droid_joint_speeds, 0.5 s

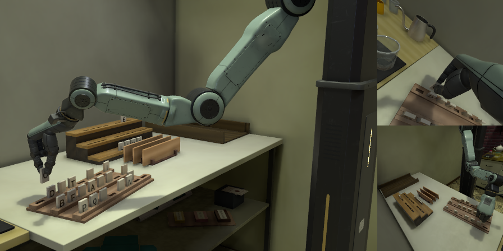R joints -54 34 71 -27 -75 44, 560 529 111, 5 1 -100, 98 18 5, 0, tips 20 44 149, 22 66 151, 8 53 79, -14 50 71. Torso joints 647. Base. Camera -456 1198 477, 59 -78 -20, -80 -60 1

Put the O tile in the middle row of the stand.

[0.35, -0.21, 0.45, 0.16, -0.11, -0.35, 1.00, 0.000, 0.000, 0.000, 0.000, 0.000, 0.000, 0.000, 0.000, 0.000, 0.000, 0.002, -0.001, 0.000, 0.000, 0.000, 0.000]
